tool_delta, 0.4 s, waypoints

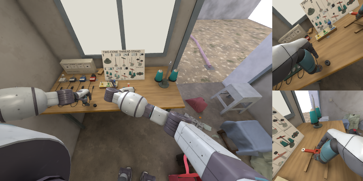R -66 690 561, -4 75 66, 100 1 5, 7, tips 21 38 153, 24 77 154, 9 54 80. L -384 675 430, 0 100 -1, 5 0 -100, 19, tips 22 -30 153, 22 -86 155, 9 -54 93. Base. Camera 753, 0 78 63, 100 0 0

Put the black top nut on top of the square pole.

R577535424510499489493t501512497i501488497m500501499 L500501501500500500501t500500500i500500500m500499500 B500500500
